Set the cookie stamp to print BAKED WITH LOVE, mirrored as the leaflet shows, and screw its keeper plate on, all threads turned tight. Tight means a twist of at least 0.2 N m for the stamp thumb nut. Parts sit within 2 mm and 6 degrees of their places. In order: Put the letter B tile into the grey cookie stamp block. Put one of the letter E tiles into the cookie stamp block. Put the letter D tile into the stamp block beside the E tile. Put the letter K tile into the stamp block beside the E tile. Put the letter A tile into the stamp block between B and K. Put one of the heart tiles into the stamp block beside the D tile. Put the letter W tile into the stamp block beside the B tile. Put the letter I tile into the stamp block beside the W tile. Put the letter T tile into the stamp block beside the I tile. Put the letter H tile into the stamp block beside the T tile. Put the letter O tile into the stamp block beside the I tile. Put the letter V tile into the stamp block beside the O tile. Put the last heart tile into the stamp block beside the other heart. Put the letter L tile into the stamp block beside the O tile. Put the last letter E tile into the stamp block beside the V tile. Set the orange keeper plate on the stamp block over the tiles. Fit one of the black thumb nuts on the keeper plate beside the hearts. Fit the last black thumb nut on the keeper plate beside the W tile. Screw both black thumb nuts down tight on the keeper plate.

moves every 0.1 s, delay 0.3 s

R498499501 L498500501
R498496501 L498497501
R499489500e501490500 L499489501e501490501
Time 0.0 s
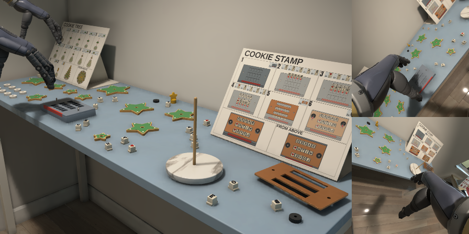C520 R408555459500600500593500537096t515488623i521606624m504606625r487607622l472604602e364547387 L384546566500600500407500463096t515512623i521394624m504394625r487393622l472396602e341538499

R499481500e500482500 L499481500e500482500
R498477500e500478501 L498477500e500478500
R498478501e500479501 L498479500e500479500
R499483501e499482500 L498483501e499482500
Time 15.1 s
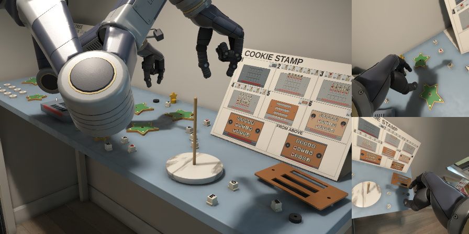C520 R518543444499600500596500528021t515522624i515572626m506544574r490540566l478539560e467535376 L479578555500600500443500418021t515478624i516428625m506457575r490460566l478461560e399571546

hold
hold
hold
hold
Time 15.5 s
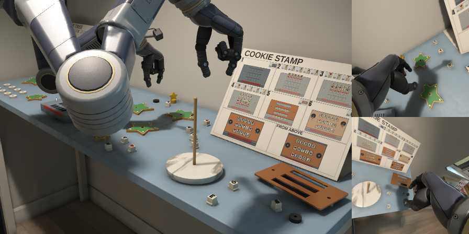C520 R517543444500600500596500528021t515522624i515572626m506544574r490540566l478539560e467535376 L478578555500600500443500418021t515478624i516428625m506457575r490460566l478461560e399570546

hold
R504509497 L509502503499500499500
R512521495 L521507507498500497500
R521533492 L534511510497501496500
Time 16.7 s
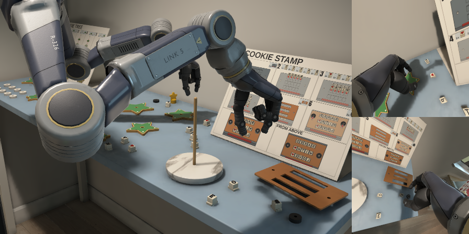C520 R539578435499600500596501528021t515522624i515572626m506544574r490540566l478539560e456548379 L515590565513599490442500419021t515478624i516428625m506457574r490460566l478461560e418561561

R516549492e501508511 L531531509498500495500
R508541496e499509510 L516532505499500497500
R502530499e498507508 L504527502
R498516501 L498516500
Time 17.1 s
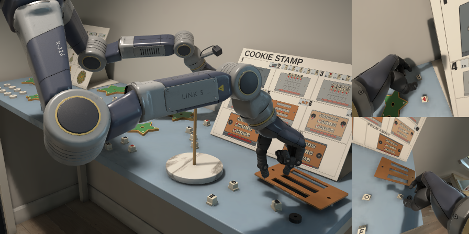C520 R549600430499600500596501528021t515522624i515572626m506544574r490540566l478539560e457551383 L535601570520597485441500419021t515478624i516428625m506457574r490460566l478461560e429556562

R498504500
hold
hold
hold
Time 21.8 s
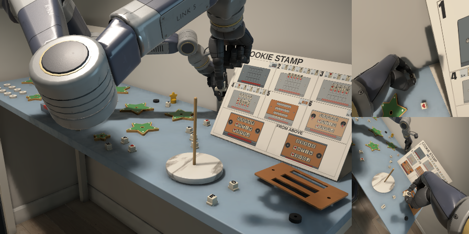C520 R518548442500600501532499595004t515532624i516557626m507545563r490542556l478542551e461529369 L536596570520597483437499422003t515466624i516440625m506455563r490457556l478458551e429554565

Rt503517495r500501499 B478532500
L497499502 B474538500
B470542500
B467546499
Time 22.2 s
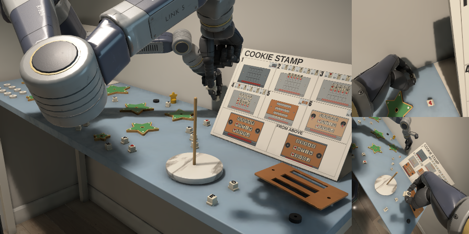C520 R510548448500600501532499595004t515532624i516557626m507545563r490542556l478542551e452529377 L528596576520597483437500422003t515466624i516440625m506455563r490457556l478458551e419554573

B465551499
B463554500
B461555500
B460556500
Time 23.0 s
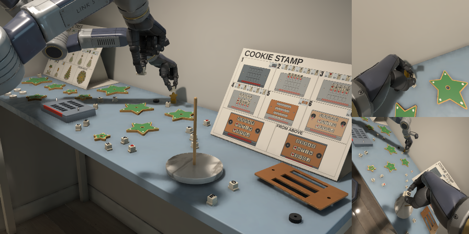C520 R468548482500600501532500595004t515532624i516557626m507545563r490543556l478542551e409529411 L486596610520597483437499423003t515466624i516440625m506455563r490457556l478458551e377554607

Lt503484495 B466548500
B469544500
B473539500
B477533500
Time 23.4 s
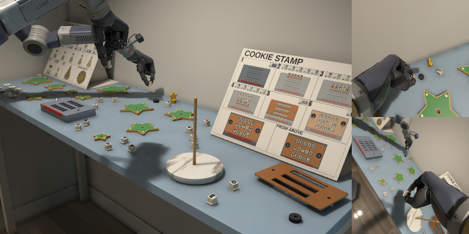C520 R445548500500600500533500595004t515532624i516557626m507545563r490543556l478542551e387529428 L464596628520597483437499423003t515466624i516440625m506455563r490457556l478458551e355554624

B481527500
B486520500
B491513500
B496506500
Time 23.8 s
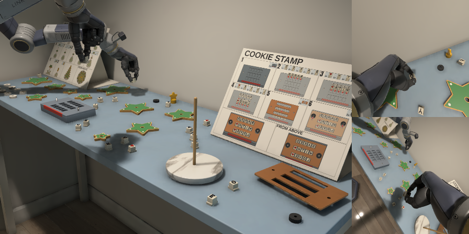C520 R430548513500600500533500595004t515532624i516557626m507545563r490543556l478542551e373529440 L448596641520596483437499423003t516466624i516440625m506455563r490457556l478458551e341554636

hold
hold
hold
hold
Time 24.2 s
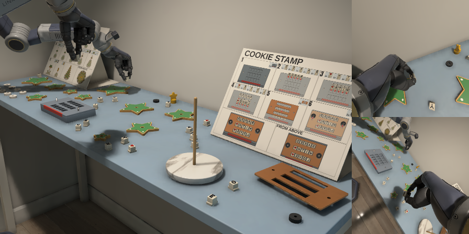C520 R425548516500600500533500595004t515532624i516557626m507545563r490543556l478542551e369529442 L444596644520596483437499423003t516466624i516440625m506455563r490457556l478458551e338554638

hold
hold
hold
hold
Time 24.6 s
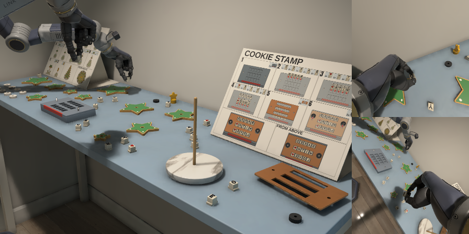C520 R426548516500600501533499595004t515532624i516557626m507545563r490543556l478542551e369529442 L444596644520597483437500423003t516466624i516440625m506455563r490457556l478458551e338554638

hold
R500506511500509500500 L495499512
R501514524499519500500 L491499527
R502523538497528500500 L487499540
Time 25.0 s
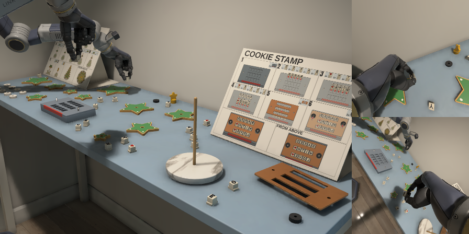C520 R426548516500600501533500595004t515532624i516557626m507545563r490543556l478542551e369529442 L444596644520597483437499423003t516466624i516440625m506455563r490457556l478458551e338554638

R504528547497535500500 L485499546
R504530551498538500500 L487500542
R504531552498540499500 L490500532e495494511
R500533552497542500500 L494499518
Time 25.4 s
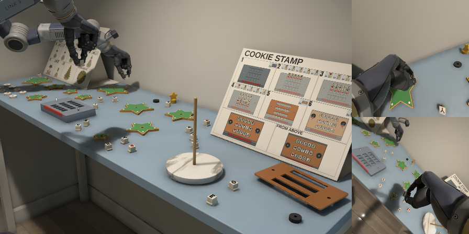C520 R427554525499600498556502583004t515532624i516557626m507545563r490543556l478542551e372532445 L441595654520597483437500423003t516466624i516440625m506455563r490457556l478458551e335554641

R494533551497542501500
R485533550498542501500
R477533548498542501500e513514580
R472532546498541501500e503511579
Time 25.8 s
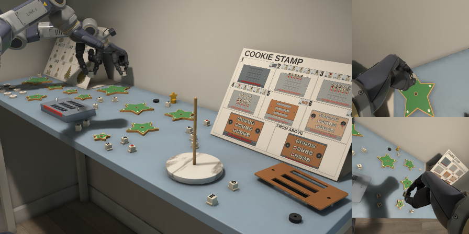C520 R428570550495600496595506530004t515532624i516557626m507545563r490543556l478542551e390539474 L437596668520597483436499423003t516466624i516440625m506455563r490457556l478458551e332552645

R470531545499540501500e493509576
R470531542500538502500e485506571
R471530539500535502500e481502564
R478528528500526501500
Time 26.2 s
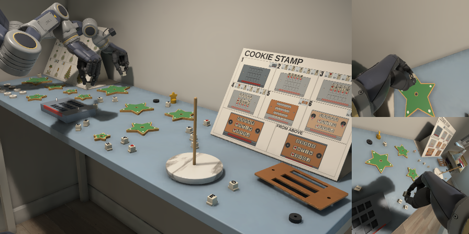C520 R419584571491600498595508469004t515532624i516557626m507545563r490543556l478542551e392545507 L437596668520597483437499423003t516466624i516440625m506455563r490457556l478458551e332553645

R486524516500516501500
R493515506501507501500
R498505501501502500500
hold
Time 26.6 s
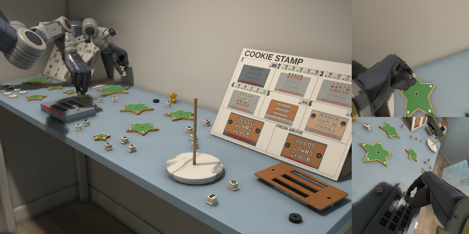C520 R409597586488599502571509430004t515532624i516557626m507545563r490543556l478542551e384546528 L437596669520597483437499423003t516466624i516440625m506455563r490457556l478458551e332553645

hold
hold
hold
R499499498
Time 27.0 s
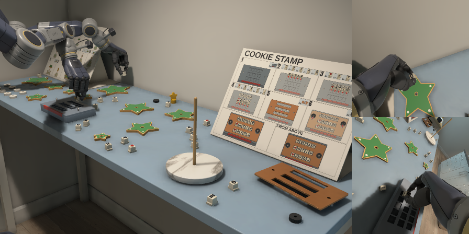C520 R408600587488599503568510428004t515532624i516557626m507545563r490543556l478542551e384546529 L437596668520597483437499423003t516466624i516440625m506455563r490457556l478458551e332553645

hold
R500499498
hold
hold
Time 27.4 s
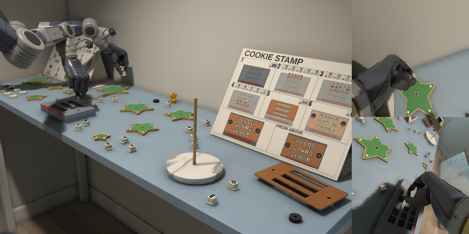C520 R408600587488599503568510428004t515532624i516557626m507545563r490543556l478542551e384546528 L437596668520597483437499423003t516466624i516440625m506455563r490457556l478458551e332553645

hold
R499503497498501499500
R499506496497502499500
R499508497498502499500
R499509498
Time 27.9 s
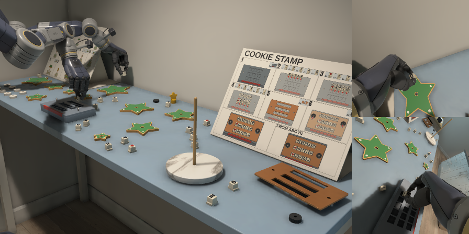C520 R408600587488599502568510428004t515532624i516557626m507545563r490543556l478542551e383546529 L437596668520597483437499423003t516466624i516440625m506455563r490457556l478458551e332553645

R499508498
R500506499
R501503499
R502501499500500499500
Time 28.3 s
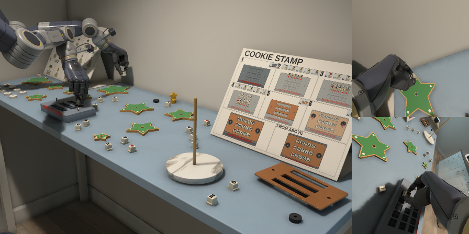C520 R408604586489599500567507426004t515532624i516557626m507545563r490543556l478542551e382547530 L437596668520597483437499423003t516466624i516440625m506455563r490457556l478458551e332553645

R500501499499500495500
R497502499498499491500
R496502499498499491500
R496503499499500494500
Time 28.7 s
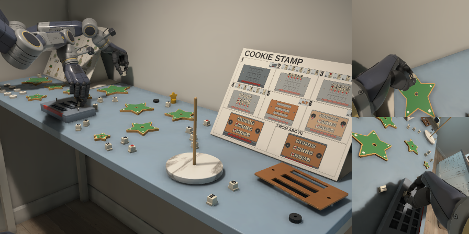C520 R409605587491600500567506426005t515532624i516557626m507545563r490543556l478542551e382547530 L437596668520597483437499423003t516466624i516440625m506455563r490457556l478458551e332553645

hold
hold
R499501499t503513496i502487495
R498501500t501505499i501496499
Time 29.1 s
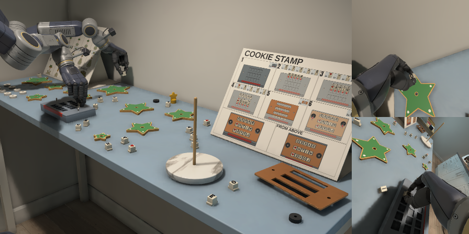C520 R408606587501600497567497426005t515532624i516557626m507545563r490543556l478542551e380548531 L437596668520597483437499423003t516466624i516440625m506455563r490457556l478458551e332553645

R497500500t500499500i500501500
R498498500t500498500i500502500
R498494500t500496500i500502500
R499488500500500500500t500495500i500503500
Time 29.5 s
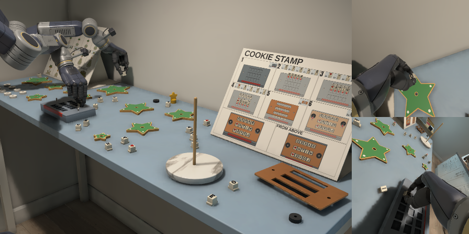C520 R407606587502600497567497426005t516531624i516558626m507545563r490543556l478542551e380548532 L437596668520597483437499423003t516466624i516440625m506455563r490457556l478458551e332553645

R499483499t500490500i499513499m500498503r500498504l501498502
R500480497500499500500t500493500i499512499m500499503r500499504l501497503e508493498
R503482490500495500500t500497500i499508499m500499507r500498507l500498505
R507486481500489500500m500499507
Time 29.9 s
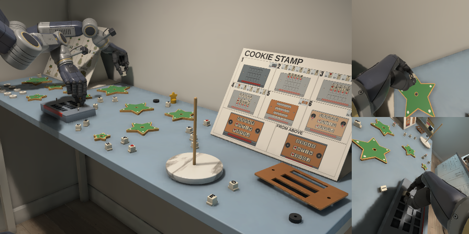C520 R407604587501600497568497426011t516527624i516561626m507545563r490543556l478542551e381547532 L437596668520597483437499423003t516466624i516440625m506455563r490457556l478458551e332553645

R512492467501482501500m500500506r500500504l500500503
R516497457501476501500m500501504r500500502
R517501453501472501500r500500502l501500502e506508428
R517503453501472501500e501503427
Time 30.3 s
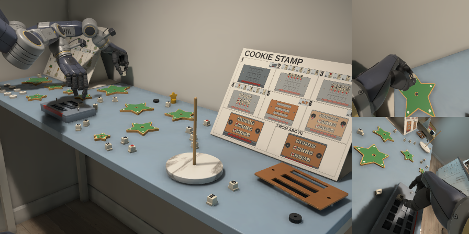C520 R409596582502600497576497435021t515522624i515572625m507543571r490540563l478539556e386548519 L437596668520597483437499423003t516466624i516440625m506455563r490457556l478458551e332552645

R514513460501477501500r500500501l500500502e493502437
R510524470501483501500e489502453
R505526483500490500500l500500501
R501523494
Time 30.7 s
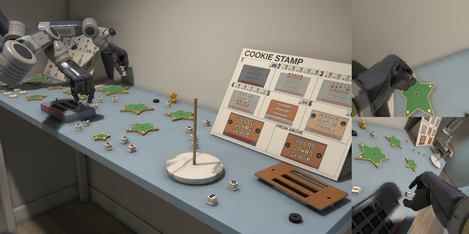C520 R416596564501600499594499466021t516522624i515572625m507544574r490541565l479539558e387551496 L437596668520597483437499423003t516466624i516440625m506455563r490457556l478458551e332553645

R500514499
R499505500
hold
hold
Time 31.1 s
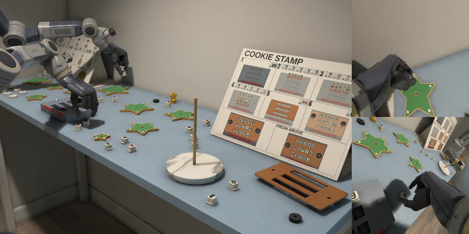C520 R419608556500600500598500482022t516522624i515572625m507544574r490541566l479539560e382553483 L437596668520597483437499423003t516466624i516440625m506455563r490457556l478458551e332553645

R500506499t500504500i500498500
R501512499501500500500t500505500i500496500
R500510499t500505500
R500504499t500505500i500496500
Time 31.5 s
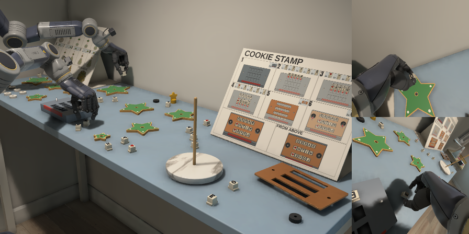C520 R419609557500600500598500482021t516522624i515572625m507544574r490541566l479539560e382553483 L437596668520597483437499423003t516466624i516440625m506455563r490457556l478458551e332553645

Rt500504500i500496500
R499500499t499504500i500496500
Rt499504500i500496500
Rt499504500i500496500
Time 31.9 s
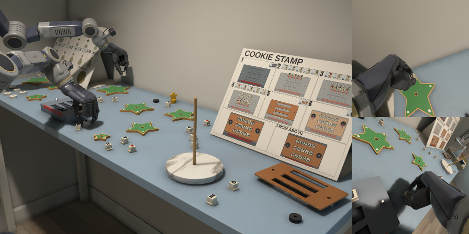C520 R419612556500600501598500482013t516528624i515568625m507544574r490541566l479539560e381554483 L437596668520597483437499423003t516466624i516440625m506455563r490457556l478458551e332553645

Rt500505500i500496500
Rt500505500i500496500
Rt500501500i500499500
Rt501507498i501493498m500500499r500500499l500500499
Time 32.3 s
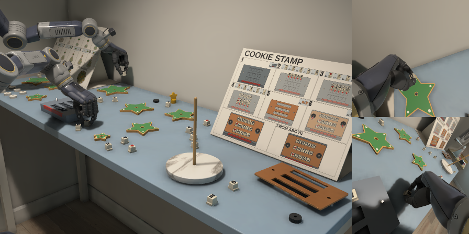C520 R419612556500600501598500482006t515533625i515563625m507544574r490541566l479539560e381554483 L437596668520597483437499423003t516466624i516440625m506455563r490457556l478458551e332553645

R499498499t501513495i502487495m500500497r500500497l501500497
R499495499t502517494i503483494
R499488499i503484494m500500497r500500497l501501497
R500481499t502517494m500500497r500500497l501500497e507493500
R500473500m500500497l500500498e510491500
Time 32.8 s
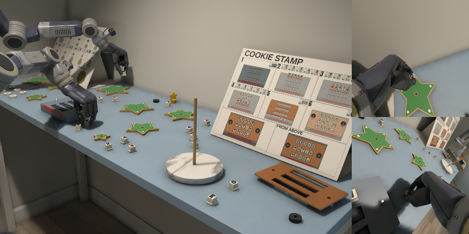C520 R419612556500600501598500482003t515535625i515561625m507544573r490541564l479539558e381554483 L437596668520597483437499423003t516466624i516440625m506455563r490457556l478458551e332553645

R499470503500497500500m500500497r500500497l500500498
R498473518500484499500
R498479534501470499500i502484494m500500497r499501497l500501498
R498489543501462499500e519480504
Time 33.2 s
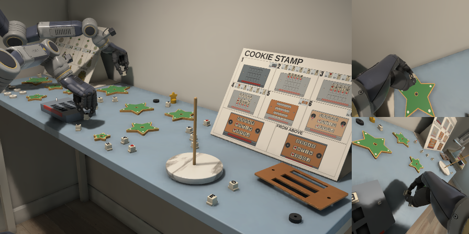C520 R419603557500600501598500483002t515535624i516561625m507544568r491540560l479539555e384551482 L437596668520597483437499423003t516466624i516440625m506455563r490457556l478458551e332553645

R497496545502459498500m500500497l500501498e520478505
R497499545502459499500e518479508
R497500545503459499500m500501498r500501499l500501499e518478512
R495500541503459500500e519474513
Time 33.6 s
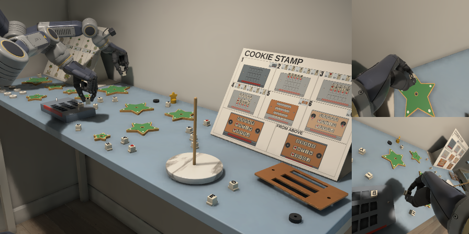C520 R419596572501600501596499528002t515535624i516561625m507544565r490541557l479540552e392543484 L437595668520597483437499423003t516466624i516440625m506455563r490457556l478458551e332553645

R493500535503459500500e519471515
R492499525503463500500e516472513
R490499515503468500500e513474510
R488499509503470501500e508482509
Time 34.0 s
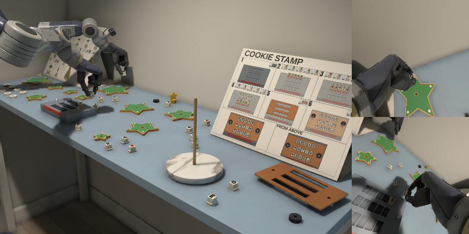C520 R417596591499600504562497578003t515535624i516561625m507545563r490542557l478541551e400532491 L437596668520597483437499423003t516466624i516440625m506455563r490457556l478458551e332553645

R487499504503471501500
R485499501503471501500
R482500499502468501500
R479499499502463501500
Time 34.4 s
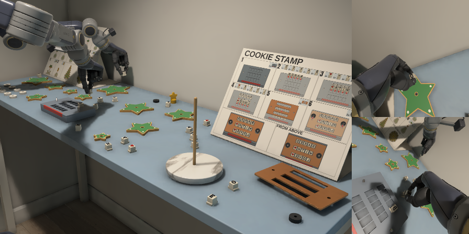C520 R412596598496600506518495598003t515535624i516561625m507545563r490542556l478541551e404524494 L437595668520597483437499423003t516466624i516440625m506455563r490457556l478458551e332552645

R477500499502461502500
R478501500501462502500e498505532
R482505500501468501500e499500532
R488510499501478501500
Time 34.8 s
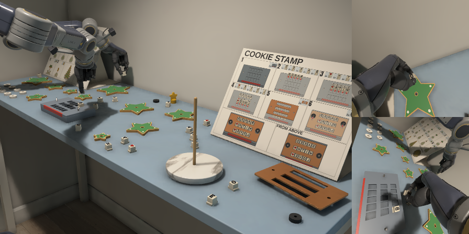C520 R404596598491599506468492594003t515535624i516561625m507545563r490542556l478541551e401531500 L437596668520597483437499423003t516466624i516440625m506455563r490457556l478458551e332552645

R493511498500489501500
R496506498500496500500
hold
hold
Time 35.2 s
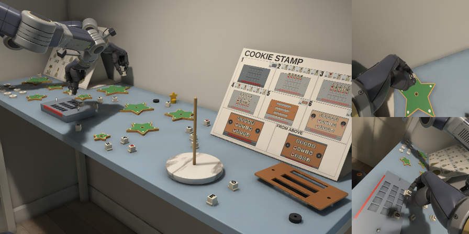C520 R398599598487599503433489574003t515535624i516561625m507545563r490542556l478541551e400532510 L437596668520597483437499423003t516466624i516440625m506455563r490457556l478458551e332553645

hold
hold
R501503498500501500500
R501506497501502500500
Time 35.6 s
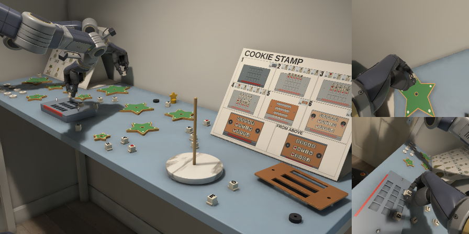C520 R397600598487599503432489572003t515535624i516561625m507545563r490542556l478541551e399533510 L437596668520597483437499423003t516466624i516440625m506455563r490457556l478458551e332553645

R500508498
R499508498
R499508499
R500506499
R501503499
